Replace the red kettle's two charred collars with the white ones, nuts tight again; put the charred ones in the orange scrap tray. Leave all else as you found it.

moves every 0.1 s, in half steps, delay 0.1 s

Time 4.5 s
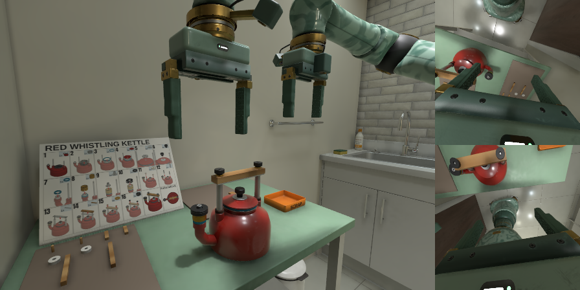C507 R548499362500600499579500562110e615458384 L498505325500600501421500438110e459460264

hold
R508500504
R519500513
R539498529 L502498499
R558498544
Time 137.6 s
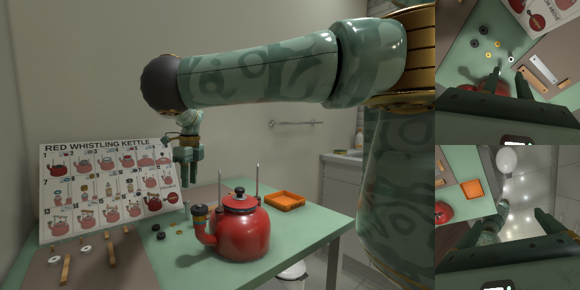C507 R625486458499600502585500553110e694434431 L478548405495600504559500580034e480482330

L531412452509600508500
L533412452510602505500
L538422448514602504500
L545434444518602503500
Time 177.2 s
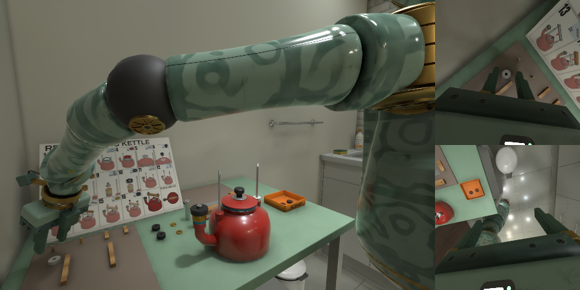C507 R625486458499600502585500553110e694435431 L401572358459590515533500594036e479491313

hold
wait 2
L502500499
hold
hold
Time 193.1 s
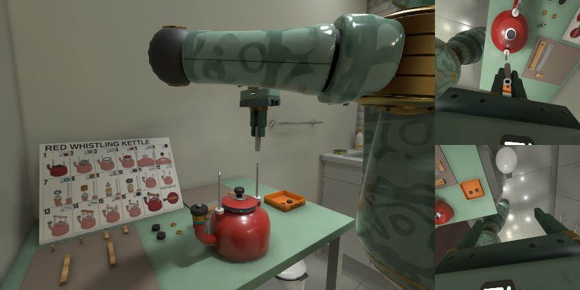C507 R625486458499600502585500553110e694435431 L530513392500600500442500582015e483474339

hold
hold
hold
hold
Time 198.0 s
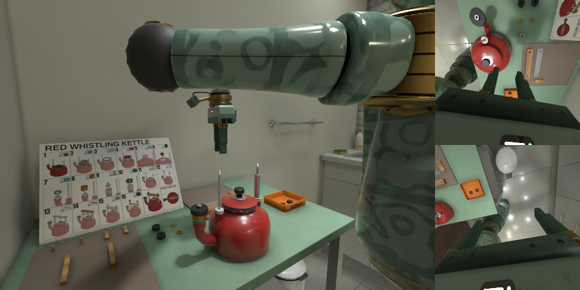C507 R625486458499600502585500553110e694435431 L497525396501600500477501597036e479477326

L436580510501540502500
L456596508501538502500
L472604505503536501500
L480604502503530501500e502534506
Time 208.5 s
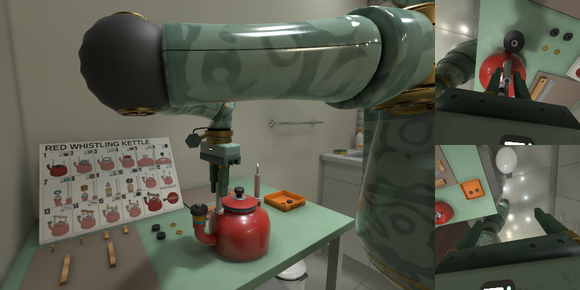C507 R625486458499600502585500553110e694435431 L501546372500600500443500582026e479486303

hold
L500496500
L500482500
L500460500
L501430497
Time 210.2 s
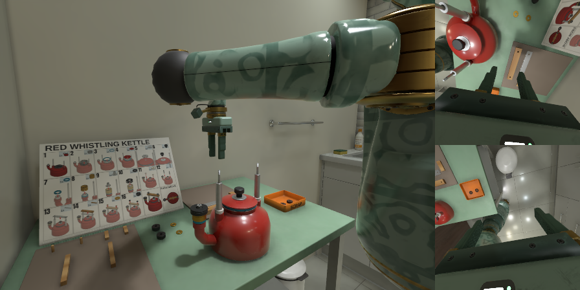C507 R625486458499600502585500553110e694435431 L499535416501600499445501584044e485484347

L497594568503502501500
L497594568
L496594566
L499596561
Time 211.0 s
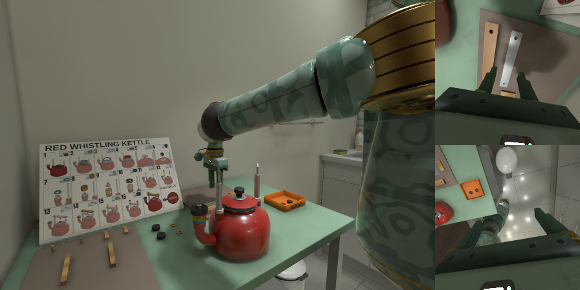C507 R625486458499600502585500553110e694435431 L498572439501600499446501584044e504502369

hold
hold
hold
hold
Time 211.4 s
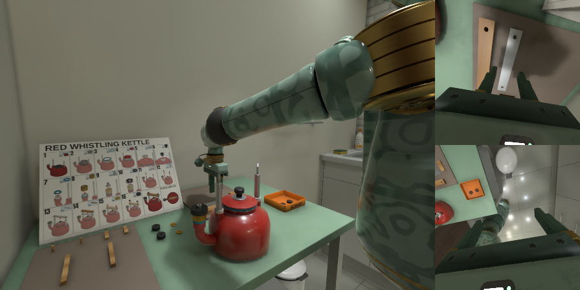C507 R625486458499600502585500553110e694435431 L498574439500600500447500585044e505503369

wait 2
L500510500500500500496
L500522500
L501532497
L499536498
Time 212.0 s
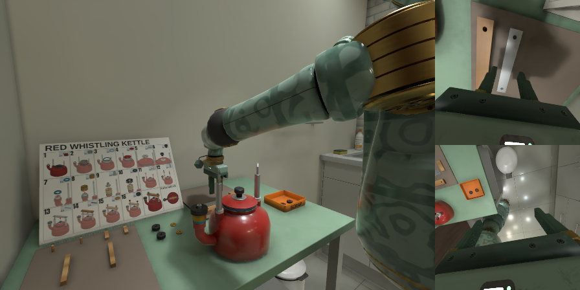C507 R625486458499600502585500553110e694435431 L498577439500600500447500585043e506505370

L500530500
L502520499
L500508500
hold
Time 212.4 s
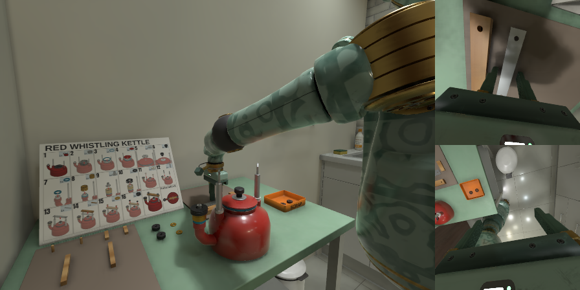C507 R625486458499600502585500553110e694435431 L498583439500600500447500585040e508508371

hold
hold
L500500500500500500496
hold
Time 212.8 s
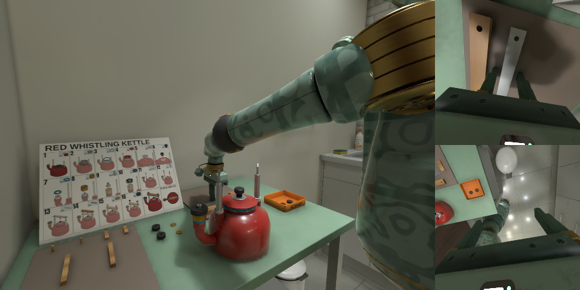C507 R625486458499600502585500553110e694435431 L498583439500600500447500585036e508508371

L502500499500500500496
hold
L502500499500500500496
hold
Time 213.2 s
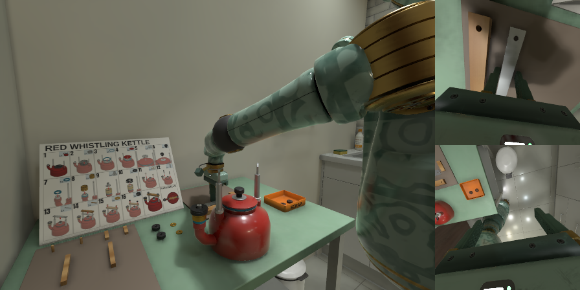C507 R625486458499600502585500553110e694435431 L498583439500600500446500584028e508508371

L500500500500500500496
hold
L499500498500500500496
hold
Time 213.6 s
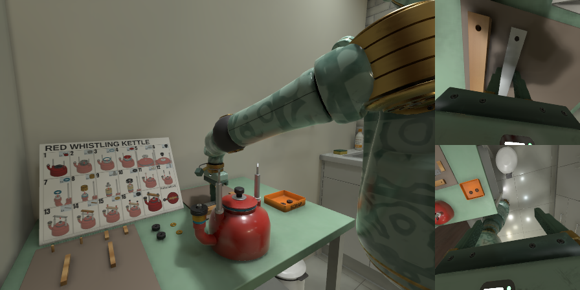C507 R625486458499600502585500553110e694435431 L498583439500600500447500584026e508508371

L499500498500500500496
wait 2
L500482500
L501458497
L504426486
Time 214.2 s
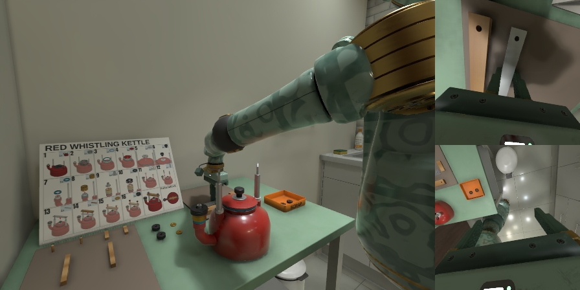C507 R625486458499600502585500553110e694435431 L498581439500600500446500584025e506506370

L507406470
L511396455
L514396445497498499500
L516398440
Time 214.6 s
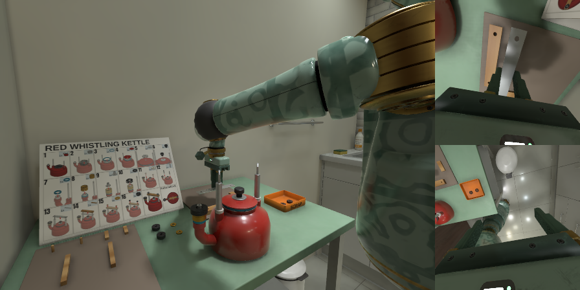C507 R625486458499600502585500553110e694435431 L499564434499600501446499584025e497498362

L516400440
L516398440499498498500
L516400438
L518404433497498499500
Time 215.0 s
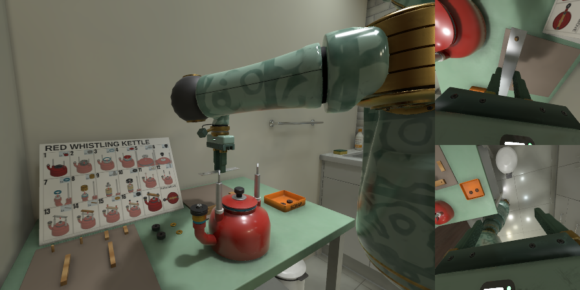C507 R625486458499600502585500553110e694435431 L503541421500600501445499583025e486485348

L520414424
L524432410497498499500
L526452399
L528476392497498499500
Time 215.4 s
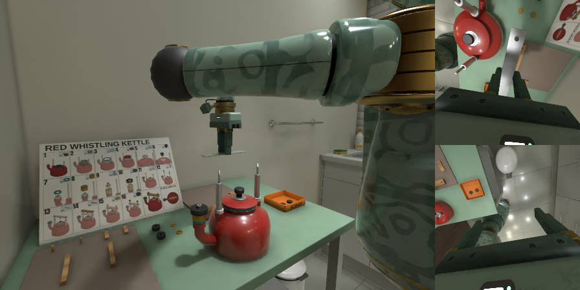C507 R625486458499600502585500553110e694435431 L507525404500600501444499583025e481478334

L528494397
L520514426
L512526458
L505520484
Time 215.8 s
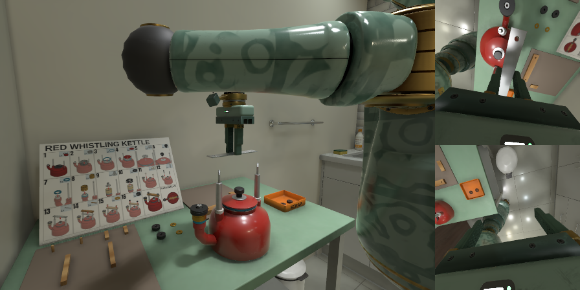C507 R625485458499600502585500553110e694435431 L512525386500600500443500582025e479480322

hold
hold
hold
hold
hold
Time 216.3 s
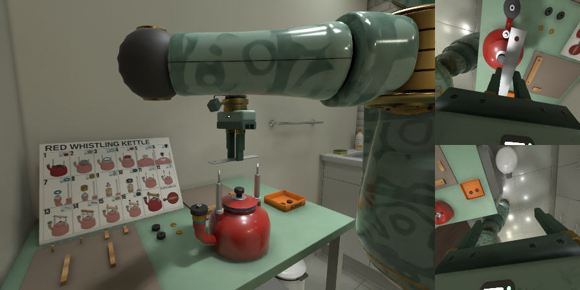C507 R625486458499600502585500553110e694435431 L512527385500600499443501582025e479480322

hold
L506502492
L510504484
L512510479
L512514479500498500500
L508514487
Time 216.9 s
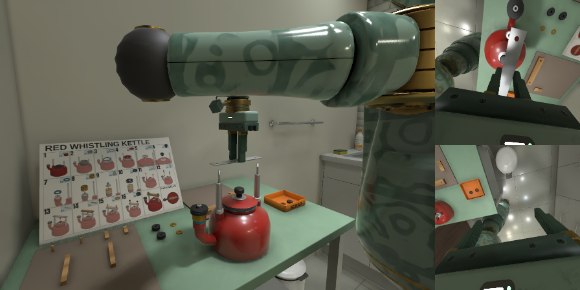C507 R625486458499600502585500553110e694435431 L514528382500600500443500582025e478482319

L503510495
L502510499
L502508499
L500504500
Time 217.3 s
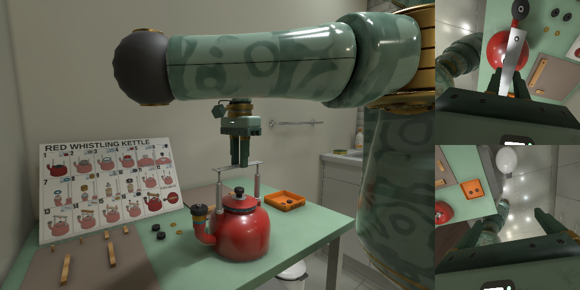C507 R625486458499600502585500553110e694435431 L515531381501600500443501582026e478483319

hold
hold
L500508500
L500518500
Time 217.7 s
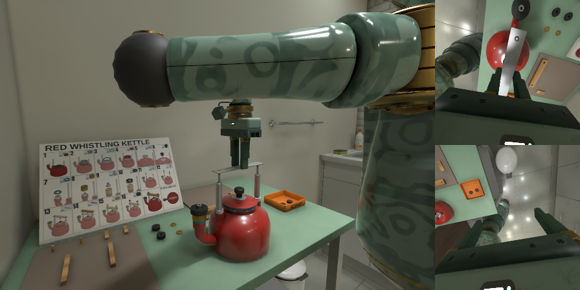C507 R625486458499600502585500553110e694435431 L515532381500600500443501582025e478483319

L499526498
L499530498
L500526500
L500518500
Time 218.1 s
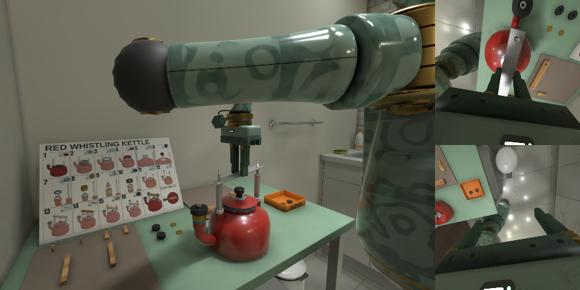C507 R625486458499600502585500553110e694435431 L515538381500600499443501582026e478486319

L500508500
L500504500
hold
hold
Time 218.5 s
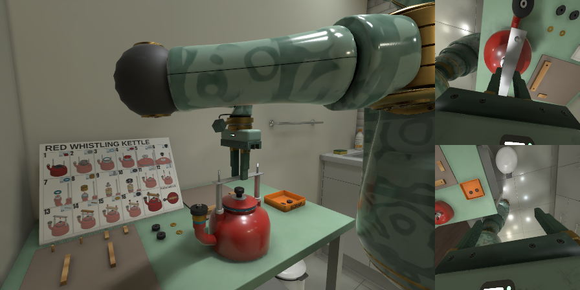C507 R625486458499600502585500553110e694435431 L515539381500600499443500582026e478486319

L500500500500500500510
hold
hold
hold
hold
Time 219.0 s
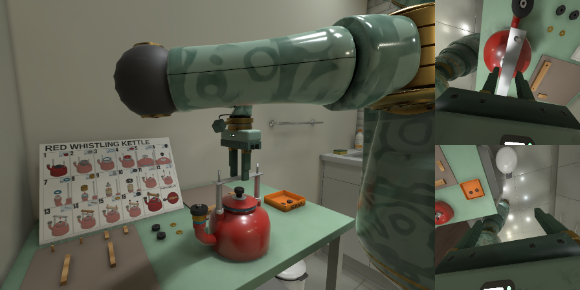C507 R625486458499600502585500553110e694435431 L515539381500600499443500582036e478486319

hold
Le500488500
Le497468499
Le497456499
L501500497e499456498
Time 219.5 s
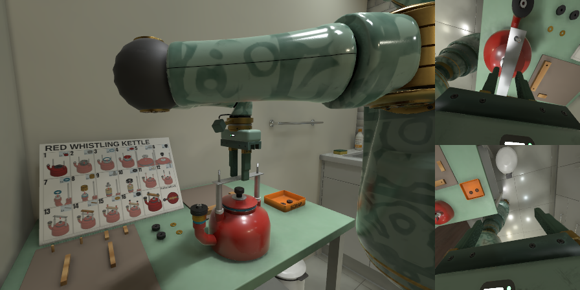C507 R625486458499600502585500553110e694435431 L515539381500600500443500582036e478481319

Le503452501
Le503454503
Re500500500 Le506454504
Le505462503
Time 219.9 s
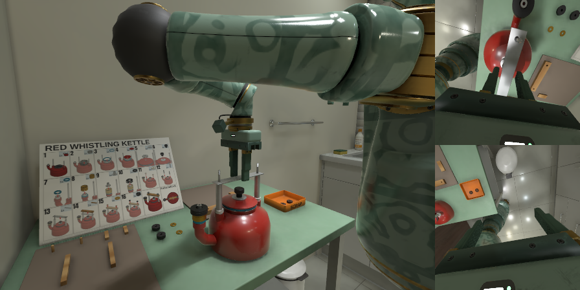C507 R625486458499600502585500553110e694435431 L515539381500600500443500582036e479472319

hold
hold
hold
hold
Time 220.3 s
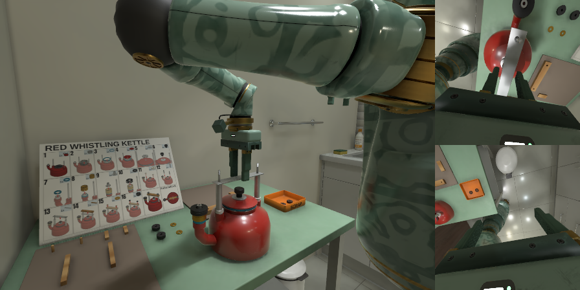C507 R625486458499600502585500553110e694434431 L515539381500600500443500582036e479469320

L500480500
L501458502
L500428506
L498416520500500500510
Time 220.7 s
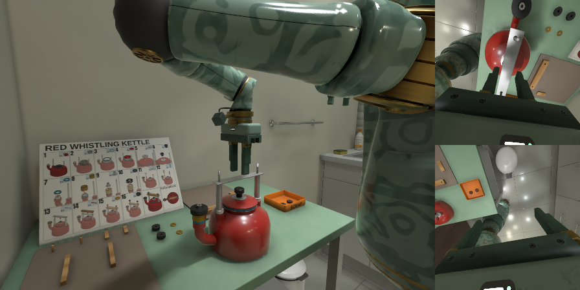C507 R625486458499600502585500553110e694434431 L515531382500600500443500582036e480466319

L488438554
L481474590500502500500
L478504608e519490593
L479520610500502500500e524496593
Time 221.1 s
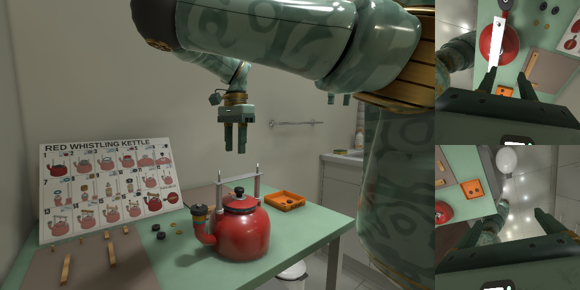C507 R625486458499600502585500553110e694434431 L511523398500600499444501583046e483461331

L479544599
L481566586502502499500
L484586568
L487600552503502501500
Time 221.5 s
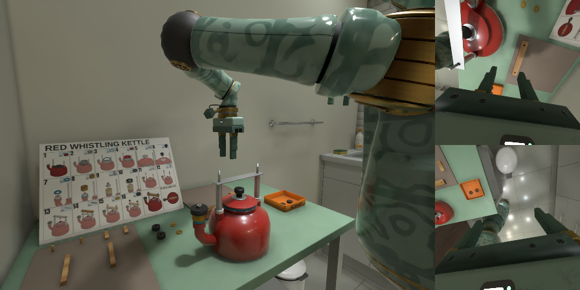C507 R625486458499600502585500553110e694435431 L508535416501600499444502583046e487467348

L489608545
L491608543503502501500
L491608538503502501500
L493602532503502501500
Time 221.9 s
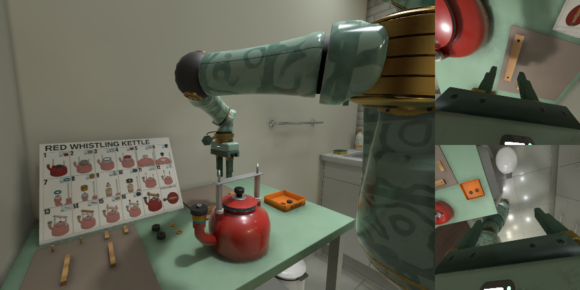C507 R625486458499600502585500553110e694435431 L506555424501600499446501584046e490477356

L496584520
L497558509
L498530501
L500510500
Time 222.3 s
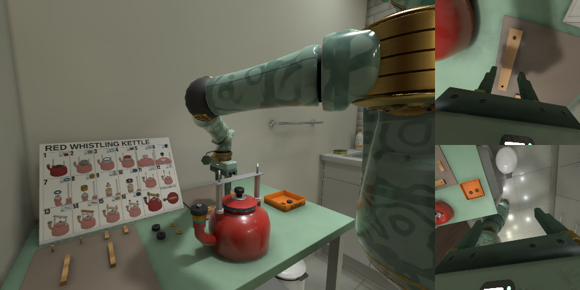C507 R625486458499600502585500553110e694435431 L505570428500600499446501584046e494488361

hold
L502500499
hold
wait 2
L502512499500500500497
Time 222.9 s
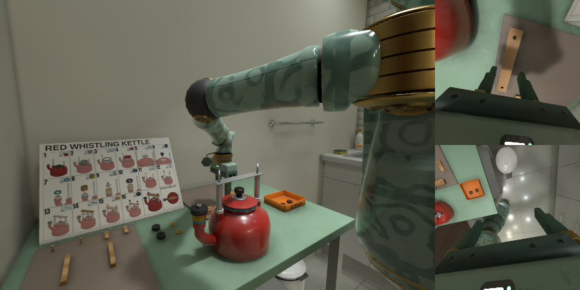C507 R625486458499600502585500553110e694435431 L505571428500600500446500584046e494489361

L502526499
L502542499
L500548500
L500540500
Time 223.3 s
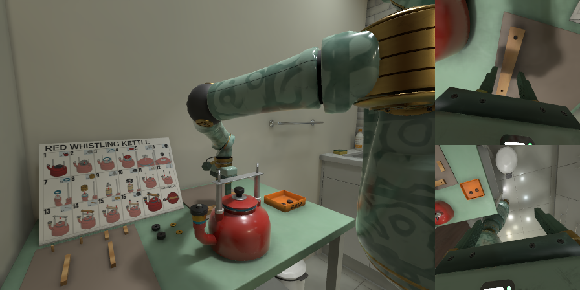C507 R625486458499600502585500553110e694435431 L506577428500600499446500584043e496493363

L500524500
L501510497
hold
L500500500
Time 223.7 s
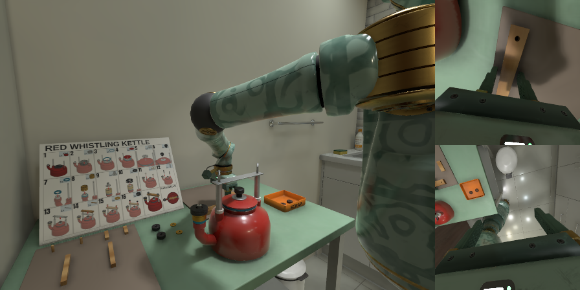C507 R625486458499600502585500553110e694435431 L506582428500600500446500584043e496496363

L500500500500500500496
hold
L500498500500500500496
hold
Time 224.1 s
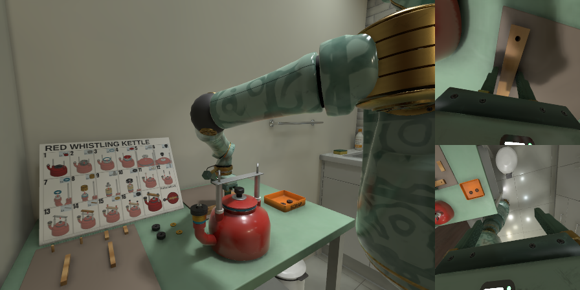C507 R625486458499600502585500553110e694435431 L506582428500600500446500584034e496496363

L500498500500500500496
hold
L500498500500500500496
hold
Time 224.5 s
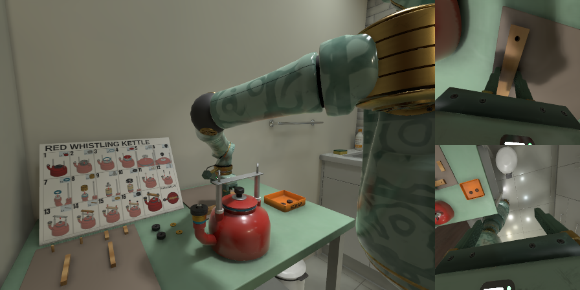C507 R625486458499600502585500553110e694435431 L506582428500600499446501584031e497496363

L501498497500500500496
L501500497
L500500500500500500496
hold
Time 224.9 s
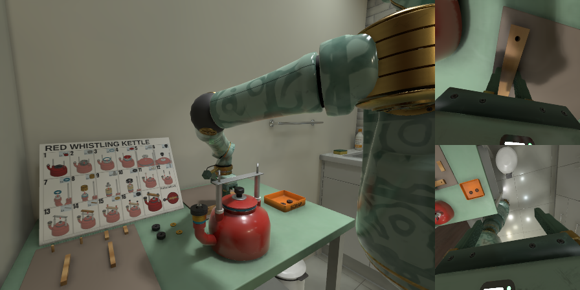C507 R625486458499600502585500553110e694435431 L506582428500600499446501584027e497496363

hold
hold
L499482498
L501462497
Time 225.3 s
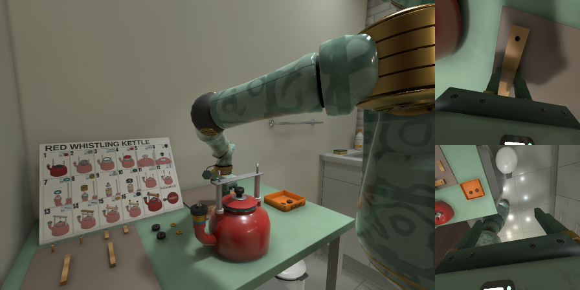C507 R625486458499600502585500553110e694435431 L506582428500600499446501584027e497496363

L502432493
L503412484
L504400473500498500500
L504398467
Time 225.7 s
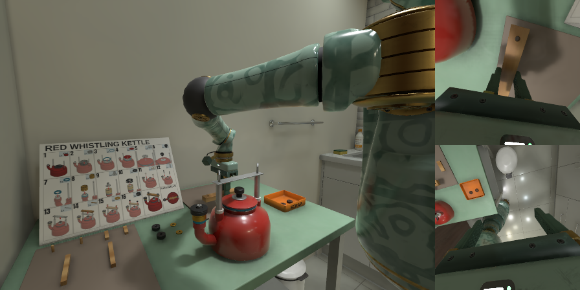C507 R625486458499600502585500553110e694435431 L506564425500600500446500584027e491484358

L505398463
L507398462e483432461
L507398462497498499500
L506398460
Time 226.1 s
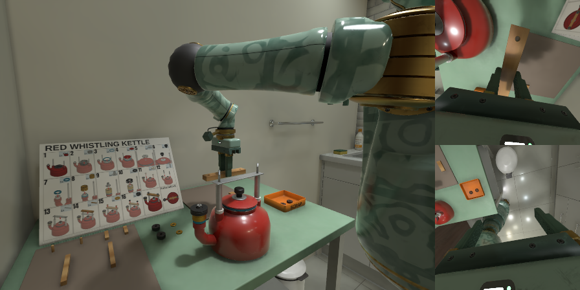C507 R625486458499600502585500553110e694435431 L507543418500600501445499584027e487471350

L507404449
L509414438
L512432420498498501500
L516452407
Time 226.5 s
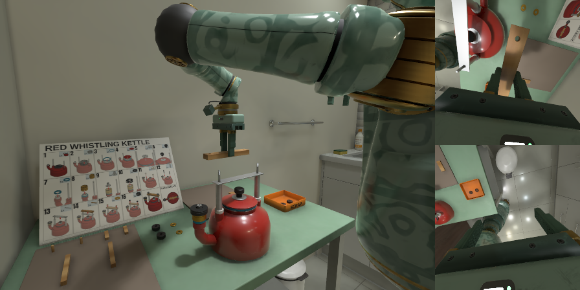C507 R625486458499600502585500553110e694435431 L508527408500600501445499583027e485463341

L516478398
L515498403
L511516431497498499500
L507524462
